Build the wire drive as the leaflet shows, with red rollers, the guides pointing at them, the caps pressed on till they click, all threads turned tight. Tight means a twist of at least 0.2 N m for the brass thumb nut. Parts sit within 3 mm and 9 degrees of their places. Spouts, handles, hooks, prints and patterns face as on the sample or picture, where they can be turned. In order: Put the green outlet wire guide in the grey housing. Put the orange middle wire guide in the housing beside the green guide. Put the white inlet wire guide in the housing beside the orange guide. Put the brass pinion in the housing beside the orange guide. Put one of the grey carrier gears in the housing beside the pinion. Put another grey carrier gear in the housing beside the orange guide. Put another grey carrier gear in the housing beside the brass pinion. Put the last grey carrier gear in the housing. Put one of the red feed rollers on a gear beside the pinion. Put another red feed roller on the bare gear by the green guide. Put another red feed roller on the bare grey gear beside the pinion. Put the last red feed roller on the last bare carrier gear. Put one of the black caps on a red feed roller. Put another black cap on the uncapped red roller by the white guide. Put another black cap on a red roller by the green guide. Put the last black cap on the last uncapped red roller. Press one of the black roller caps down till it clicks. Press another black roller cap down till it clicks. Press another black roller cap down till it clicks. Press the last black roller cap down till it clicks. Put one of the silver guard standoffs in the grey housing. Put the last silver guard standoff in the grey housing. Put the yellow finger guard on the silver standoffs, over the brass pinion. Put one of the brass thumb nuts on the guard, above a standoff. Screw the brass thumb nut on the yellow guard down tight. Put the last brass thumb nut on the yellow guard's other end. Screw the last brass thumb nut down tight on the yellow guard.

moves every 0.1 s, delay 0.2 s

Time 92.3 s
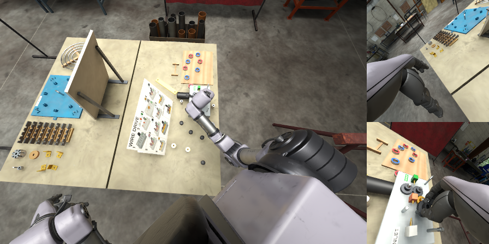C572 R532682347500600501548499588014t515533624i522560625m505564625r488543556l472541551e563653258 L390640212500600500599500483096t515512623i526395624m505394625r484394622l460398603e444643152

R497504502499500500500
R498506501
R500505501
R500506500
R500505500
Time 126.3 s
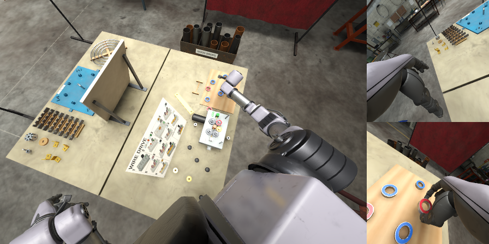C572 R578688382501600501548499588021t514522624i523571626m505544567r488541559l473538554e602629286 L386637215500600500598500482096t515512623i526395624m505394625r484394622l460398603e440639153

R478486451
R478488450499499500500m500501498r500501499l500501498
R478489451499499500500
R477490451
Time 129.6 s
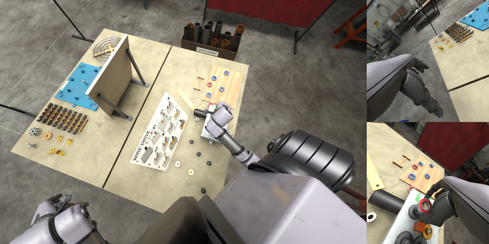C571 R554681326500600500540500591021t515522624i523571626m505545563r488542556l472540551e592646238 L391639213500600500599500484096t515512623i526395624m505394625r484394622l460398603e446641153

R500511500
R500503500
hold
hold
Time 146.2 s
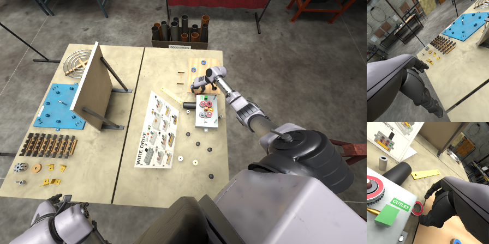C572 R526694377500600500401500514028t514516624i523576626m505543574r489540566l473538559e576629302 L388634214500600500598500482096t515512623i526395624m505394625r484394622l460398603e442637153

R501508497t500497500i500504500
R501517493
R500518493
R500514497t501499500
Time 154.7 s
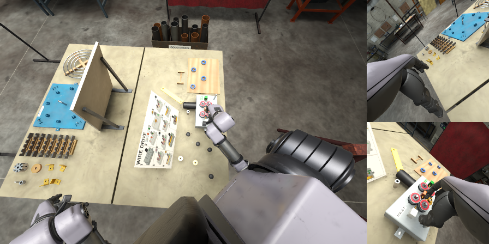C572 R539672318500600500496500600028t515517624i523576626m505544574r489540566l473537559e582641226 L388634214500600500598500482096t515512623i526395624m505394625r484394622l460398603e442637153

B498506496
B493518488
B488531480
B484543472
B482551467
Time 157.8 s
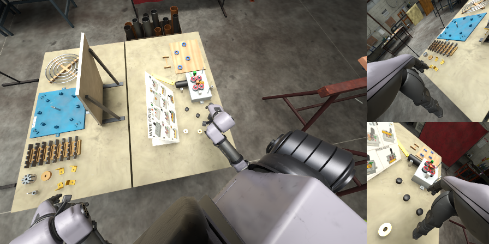C572 R541677313500600500496500600096t515488623i526605625m505606626r489540566l473537559e585646221 L390639209500600500598500482096t515512623i526395624m505394625r484394622l460398603e444642148

R511504482500493500500t500509501i499490501m500489500
R517507473500492500500t499510501i499490500m500489500
R522511466500491500500t499510500i499491500m500489500
R524515461500490500500t500511500i499491500m500490500
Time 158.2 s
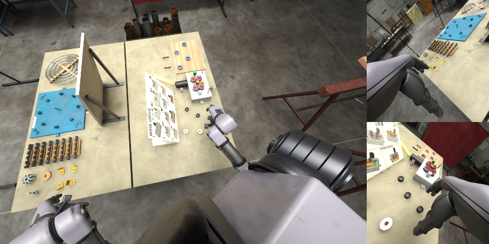C572 R544678308500600500489500599085t516496624i525596626m505596625r489540566l473537559e592641214 L390639209500600500598500482096t515512623i526395624m505394625r484394622l460398603e444642148

R524519461500490500500t500510500i499490500m500490500
R523523463500491501500t500510500i499491500m500489500
R520527469500492501500t500510500i499490500m500490500
R515530476500493500500t500509500i500496500m500495500
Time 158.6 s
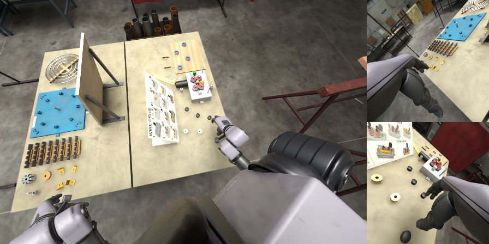C572 R554685292501600500475500597059t515509625i524583626m505583625r489540566l473537559e605625199 L390639209500600500598500482096t515512623i526395624m505394625r484394622l460398603e444642148

R509529484500494500500t500502500i500495500m500497500
R504523491t500503500
R502515497499498500500t500502499i500496499m500497499
Rt500501500i500499500m500499500
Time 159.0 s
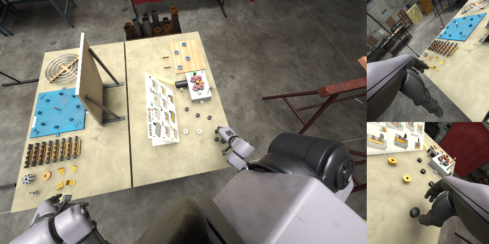C572 R559697283500600500466500594043t515517625i523575626m505575625r489540566l473537559e609619196 L390639209500600500598500482096t515512623i526395624m505394625r484394622l460398603e444642148

R500501501500500500500t500501500
Ri500501500
hold
R498503500
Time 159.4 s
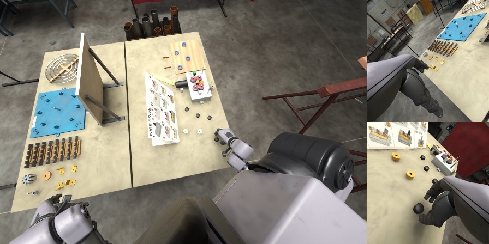C572 R560699282500600500465500594040t515519625i523574626m505574625r489540566l473537559e609620197 L390639209500600500598500482096t515512623i526395624m505394625r484394622l460398603e444642148

R495510499
R494515498
R496516498
R500513499
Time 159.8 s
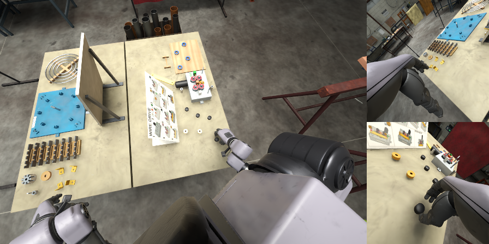C572 R558702282500600500465500594040t515519625i523574625m505574625r489540566l473537559e606622197 L390639209500600500598500482096t515512623i526395624m505394625r484394622l460398603e444642148

R500509500
R500505500
R500503500
hold
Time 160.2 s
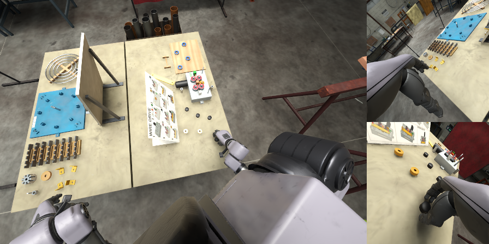C572 R558707282500600500465500594040t515519625i523574625m505574625r489540566l473537559e605624197 L390639209500600500598500482096t515512623i526395624m505394625r484394622l460398603e444642148

hold
hold
Rt500504500i500496500m500496500
Rt500505500i500495500m500495500
Rt500505500i500495500m500495500
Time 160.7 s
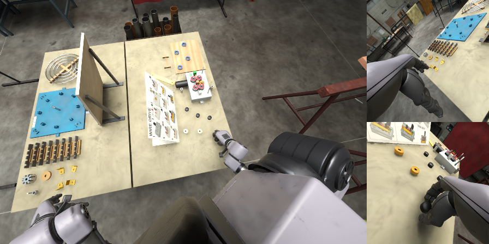C572 R558707282500600500465500594038t515520625i523573625m505573625r489540566l473537559e605624197 L390639209500600500598500482096t515512623i526395624m505394625r484394622l460398603e444642148

Rt500505500i500495500m500495500
Rt500505500i500495500m500495500
Rt500505500i500495500m500495500
Rt499500500i499495500m500497500
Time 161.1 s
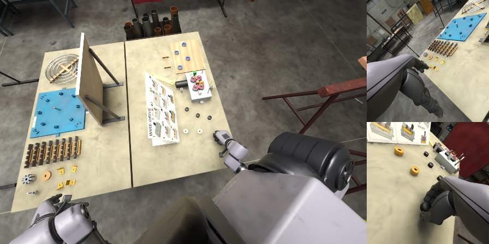C572 R558707282500600500465500594025t515527625i522566625m505566626r489540566l473537559e605624197 L390639209500600500598500482096t515512623i526395624m505394625r484394622l460398603e444642148

Rt500503499i500498499m500498499
Rt501510498i500497499m500496498r500500498l500500499
Rt502516495i500496498m500495497r500500497l500500497
R500495501t502516495i500494498m500494497r500500497
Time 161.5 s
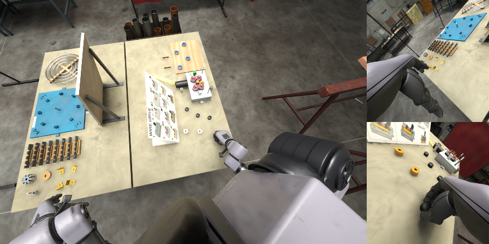C572 R558707282500600500465500594022t515527625i522564625m505564625r489540566l473537559e605624197 L390639209500600500598500482096t515512623i526395624m505394625r484394622l460398603e444642148

R499486502t501515496i499492498m500492497r500500497l500500497
R496477510500499500500t501513497r500500497l500500498
R492472522500498501500r500500497l500500498
R487472536t502514496m500493498r500500497l500501498
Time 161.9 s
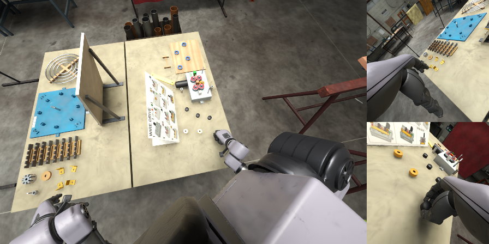C572 R557702283500600500465500594021t515528624i522564625m505564625r489540561l473537555e606623197 L390639209500600500598500482096t515512623i526395624m505394625r484394622l460398603e444642148

R484475544500498500500
R482479547500497499500t502515496r500501497l500501498
R482482548500497499500
R482484549500498500500
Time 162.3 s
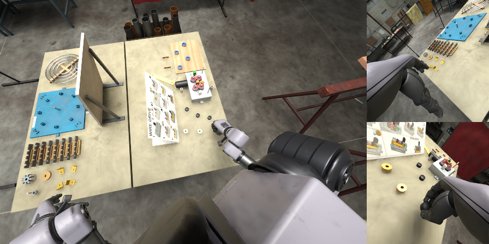C572 R551692300500600500461500592021t515528624i522564625m505564625r488541558l473538553e611631215 L390639209500600500598500482096t515512623i526395624m505394625r484394622l460398603e444642148

R481485550500498500500r500501499l500501499
R481486550500498500500
R481488550501498500500
R481490549501498500500
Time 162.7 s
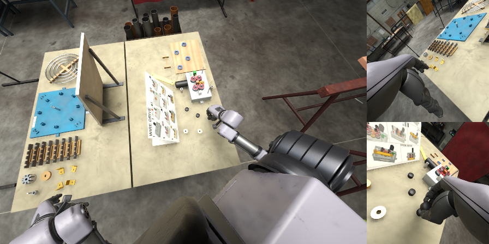C572 R544685321500600500458500591021t515528624i522564625m505564625r488542556l472539552e610638240 L390639209500600500598500482096t515512623i526395624m505394625r484394622l460398603e444642148

R481491550500498500500
R481491551500497500500
R481492552
R480494552501498500500
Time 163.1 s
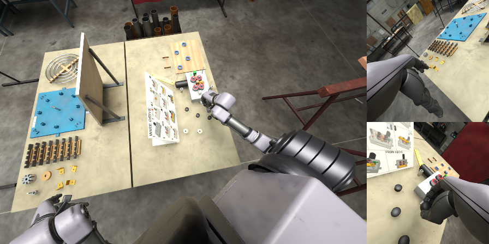C572 R536682342500600499455500589021t515528624i522564625m505564625r488542556l472539551e602642260 L390639209500600500598500482096t515512623i526395624m505394625r484394622l460398603e445642148

R481497550501497500500
R482499548501497500500
R483502545500498500500
R485506536500498500500
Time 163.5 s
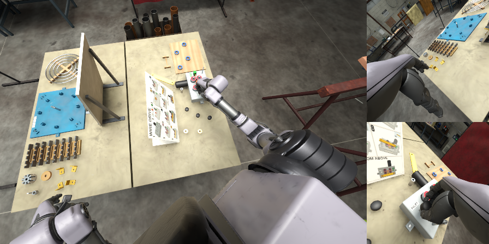C572 R528680364500600500452500588021t515528624i522564625m505564625r488542556l472539551e587643277 L390639209500600500598500482096t515512623i526395624m505394625r484394622l460398603e445642148

R490510524501498500500
R496510512
hold
hold
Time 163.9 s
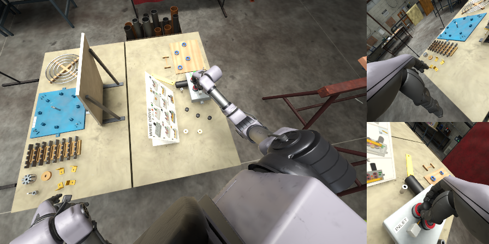C572 R524683375500600500450500586021t515528624i522564625m505564625r488542556l472539551e577642284 L390639209500600500598500482096t515512623i526395624m505394625r484394622l460398603e445642148

hold
R500501500
hold
R500501500
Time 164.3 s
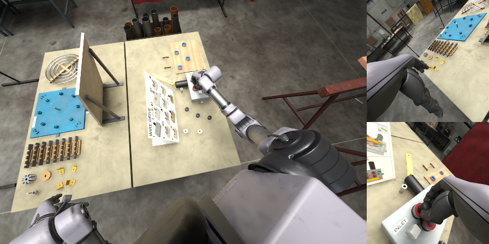C572 R524684375500600500450500586021t515528624i522564625m505564625r488542556l472539551e577642284 L390639209500600500598500482096t515512623i526395624m505394625r484394622l460398603e444642148

R500504500
R500506499
R500506500
R500506500
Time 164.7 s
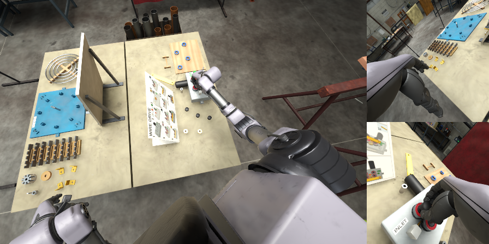C572 R524685375500600500450500586021t515528624i522564625m505564625r488542556l472539551e576643284 L390639209500600500598500482096t515512623i526395624m505394625r484394622l460398603e444642148

R500507500
R500506500
hold
hold
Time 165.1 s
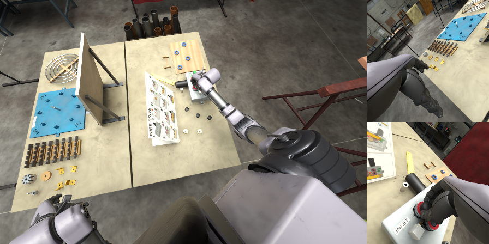C572 R524688375500600500450500586021t515528624i522564625m505564625r488542556l472539551e575643283 L390639209500600500598500482096t515512623i526395624m505394625r484394622l460398603e444642148

hold
Rt501507499i500496499m500496499
Rt501500500i500499500m500499500
Rt500499500i500501500m500501500
Ri500501500
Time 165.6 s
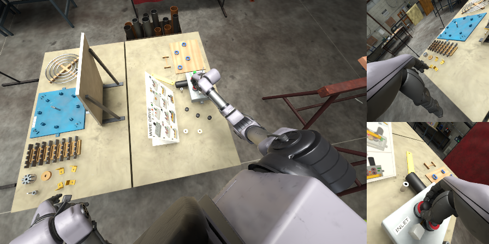C572 R524688375500600500450500586022t515527625i522564626m505565626r488542556l472539551e575643283 L390639209500600500598500482096t515512623i526395624m505394625r484394622l460398603e444642148

Ri500501500m500501500
Rt500499500i500501500m500502500
Rt500496500i500505500m500505500
Ri500504500
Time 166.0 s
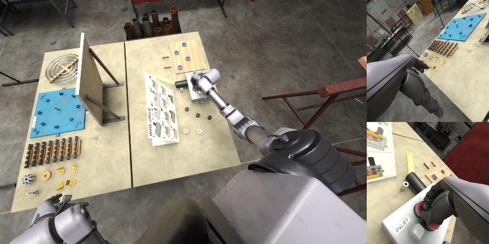C572 R524688375500600500450500586025t515526625i522566626m505566626r488542556l472539551e575643283 L390639209500600500598500482096t515512623i526395624m505394625r484394622l460398603e444642148

Rt500498500r500499503l500499503
Rr500498506l500499504
R500495499t500501500r500498506l500499505
R501485497m500499500r500499506l500499505
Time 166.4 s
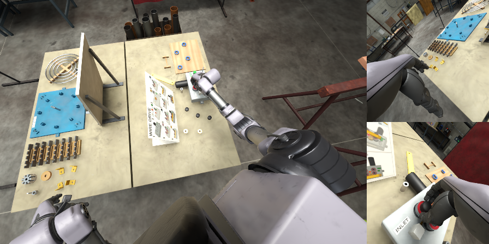C572 R524688375500600500450500586032t515523625i523570626m505571626r488541559l473539554e575643283 L390639209500600500598500482096t515512623i526395624m505394625r484394622l460398603e444642148

R507481487r500500504
R516485471r500500503
R523495456l500500501
R526503449
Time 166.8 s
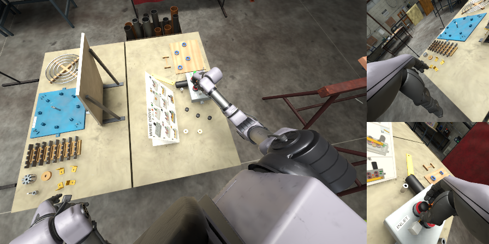C572 R527681370500600501450499587031t515524625i523570626m505570626r489540565l473538559e583643280 L390639209500600500598500482096t515512623i526395624m505394625r484394622l460398603e444642148

R527508448
R526512449
R526516450
R526519450499499500500
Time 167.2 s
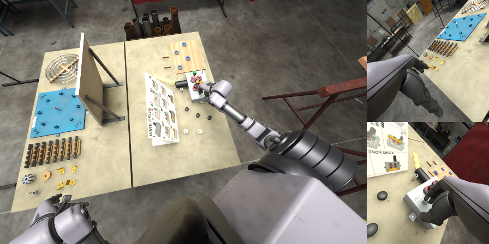C572 R537684349500600501450499587031t515524625i523570626m505570626r489540566l473538559e603640265 L390639209500600500598500482096t515512623i526395624m505394625r484394622l460398603e444642148

R524522454
R522525457
R516525467
R511523479
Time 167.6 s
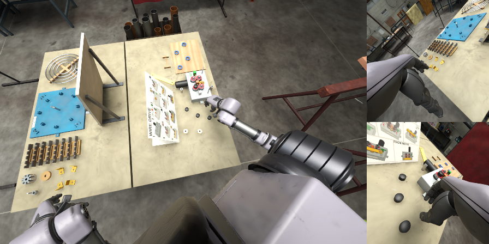C572 R547693329500600500449500586031t515524625i523570626m505570626r489540566l473538559e615634249 L390639209500600500598500482096t515512623i526395624m505394625r484394622l460398603e444642148

R505516491
hold
hold
hold
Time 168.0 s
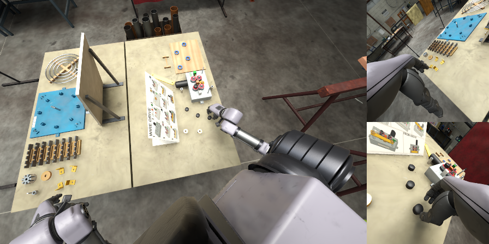C572 R550700323500600500449500586031t515524625i523570626m505570626r489540566l473538559e615634242 L390639209500600500598500482096t515512623i526395624m505394625r484394622l460398603e444642148

R500500500
hold
R498504499t500497500i500503500m500503500
R495510497t500496500i500504500m500504500
R494515497
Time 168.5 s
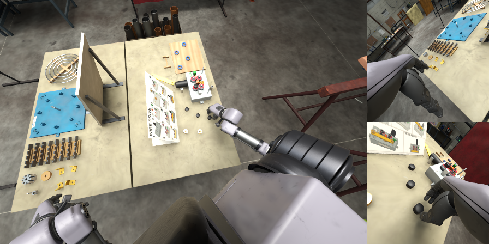C572 R550700323500600500449500586032t515523625i523571626m505570626r489540566l473538559e615635242 L390639209500600500598500482096t515512623i526395624m505394625r484394622l460398603e444642148

R497516498
R500512500
R501509500
R500506500
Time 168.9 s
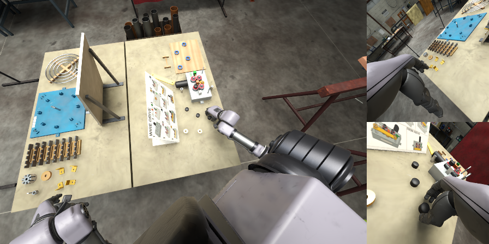C572 R549706322500600500449500586039t515520625i523574626m505574626r489540566l473538559e610638239 L390639209500600500598500482096t515512623i526395624m505394625r484394622l460398603e445642148

hold
R500500500
hold
hold
Rt500505500i500495500m500496500
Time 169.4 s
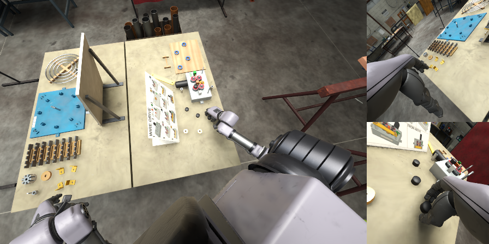C572 R549707322500600500449500586039t515520625i523574626m505574626r489540566l473538559e609639238 L390639209500600500598500482096t515512623i526395624m505394625r484394622l460398603e444642148

Rt500507500i499494500m500494500
Ri499494500m500494500
Rt500505500i499493500m500494500
Rt500505500i499494500m500494500
Rt500502500i499493500m500494500
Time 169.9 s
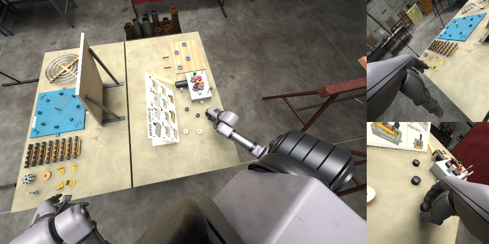C572 R549707322500600500449500586026t515526625i522567626m505567626r489540566l473538559e609639238 L390639209500600500598500482096t515512623i526395624m505394625r484394622l460398603e444642148

Rt500504499i500497499m500498499
Rt501511497i500496498m500497498r500500498l500500498
Rt502517495i500494497m500495497r500500497
Rm500494497r500500497l500500497
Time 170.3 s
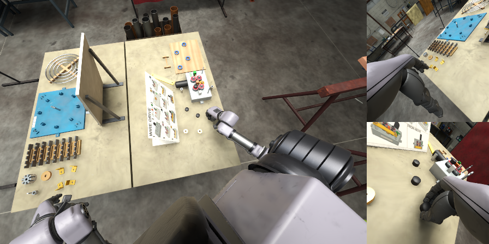C572 R549707322500600500449500586023t515526625i522563626m505564626r489540566l473538559e609639239 L390639209500600500598500482096t515512623i526395624m505394625r484394622l460398603e444642148

R500495500i499491498m500492497r500500497
R500487501r500500497l500500498
R498477507r500500497l500500498
R496470516r500501497l500500498
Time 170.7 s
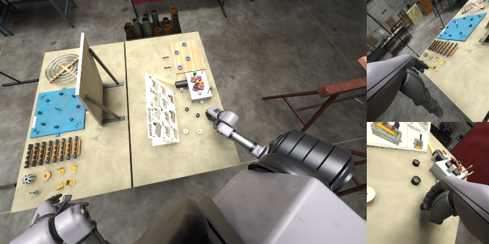C572 R549706322500600500449500586021t515528624i522564626m505565625r489540562l473538556e610638239 L390639209500600500598500482096t515512623i526395624m505394625r484394622l460398603e444642148

R493466528
R490468537t501515496r500501498l500501498
R488472542
R487476545r500501498l500501498
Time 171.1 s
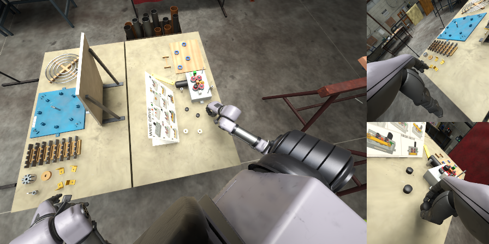C572 R547694330500600500449500586021t515528624i522564626m505564625r488541558l473538554e614635252 L390639209500600500598500482096t515512623i526395624m505394625r484394622l460398603e444642148

R488480546
R488482548
R488485548t502515496r500501499l500501499
R487489548
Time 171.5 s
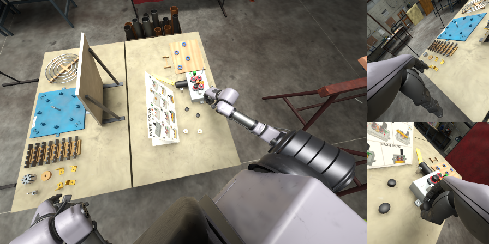C572 R542684349500600500449500586021t514528624i522563626m505564625r488542556l473539552e608635270 L390639209500600500598500482096t515512623i526395624m505394625r484394622l460398603e444642148

R487494546
R488499543
R491504534
R494509521
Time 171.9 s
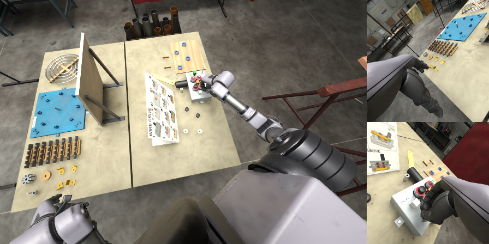C572 R536680369500600499449500586021t514528624i522563626m505564625r488543555l472540551e594637283 L390639209500600500598500482096t515512623i526395624m505394625r484394622l460398603e445642148

R497510510
hold
R500501501
hold
